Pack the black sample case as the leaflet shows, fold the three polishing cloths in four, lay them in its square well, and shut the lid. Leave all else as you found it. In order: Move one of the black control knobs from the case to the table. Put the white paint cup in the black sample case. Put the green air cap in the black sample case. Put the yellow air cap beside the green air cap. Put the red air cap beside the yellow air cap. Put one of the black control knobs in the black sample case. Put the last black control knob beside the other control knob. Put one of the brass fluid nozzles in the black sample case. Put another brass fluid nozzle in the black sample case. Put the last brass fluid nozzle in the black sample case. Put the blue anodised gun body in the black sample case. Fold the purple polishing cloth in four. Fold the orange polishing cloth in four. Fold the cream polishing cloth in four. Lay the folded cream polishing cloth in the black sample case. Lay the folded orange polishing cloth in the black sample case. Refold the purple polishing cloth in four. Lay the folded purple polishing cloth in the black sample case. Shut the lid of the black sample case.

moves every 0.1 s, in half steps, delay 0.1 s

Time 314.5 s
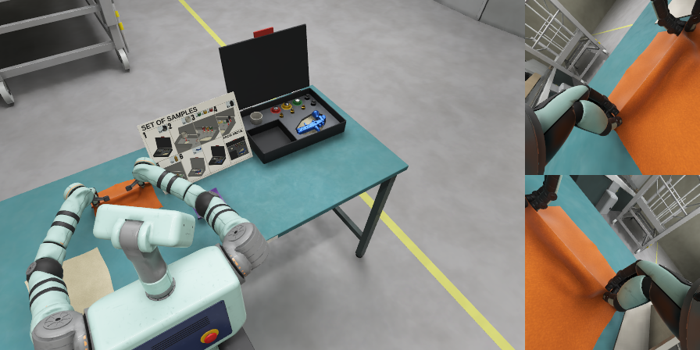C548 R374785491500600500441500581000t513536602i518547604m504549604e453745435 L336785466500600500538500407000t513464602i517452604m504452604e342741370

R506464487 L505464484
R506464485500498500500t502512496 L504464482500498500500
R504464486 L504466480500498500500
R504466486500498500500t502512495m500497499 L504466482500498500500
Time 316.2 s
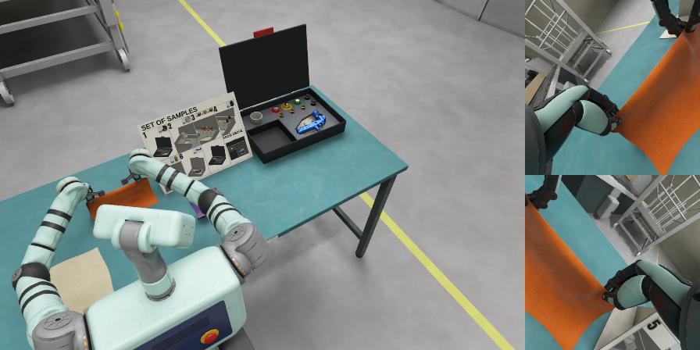C548 R376771485500600500439500579000t513536603i519547605m504548604e456744437 L337771460500600501540501409000t513463602i518452604m504452604e336739365

hold
hold
hold
hold
hold
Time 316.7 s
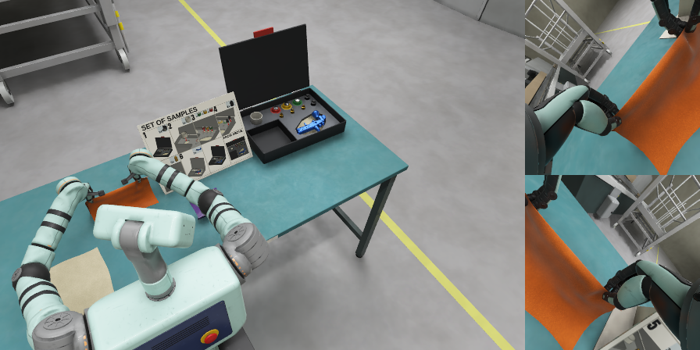C548 R376771485500600500439500579000t513536603i519547605m504548604e456744437 L337771460500600501540501409000t513463602i518452604m504452604e336739365

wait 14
R504476494500498500500 L505478490500498500500
R507458489500496500500 L509458482500496500500
R509452489501494502500 L511450482500494500500
R509452489500494500500 L511452482
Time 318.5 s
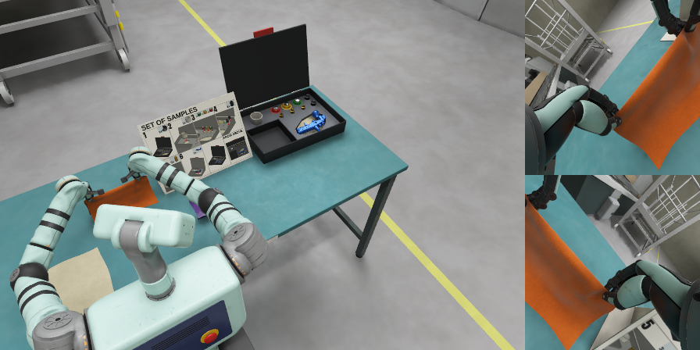C548 R376766485500600500437500578000t513536603i519547605m504549604e456743437 L338767458500600501542501409000t513463602i518452604m504452604e335738365

R506454487500496500500 L512454479498496501500
R504458486500494500500 L513458475498494501500
R503466482500488500500 L515466468500486500500
R499474479500480500500 L516474459500480500500e489492491
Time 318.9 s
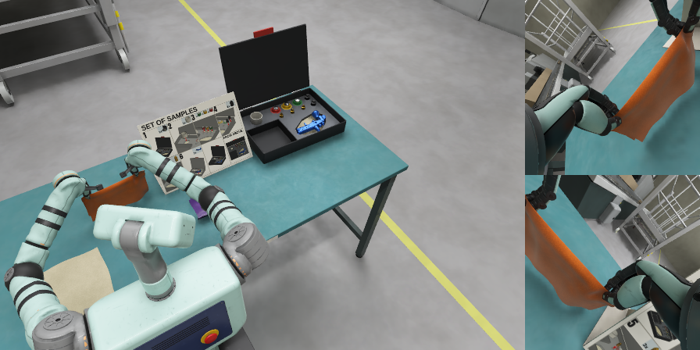C548 R377757482500600500434500575000t513536603i519547605m504549604e457741439 L341757454499600500545501411000t513463602i518452604m504452604e333735364

R497480478500476500500 L520480453500476500500
R495482478500476500500 L522482451500476500500
R495484478500476500500 L522486451497476499500
R494488477500474500500 L522488451497476499500
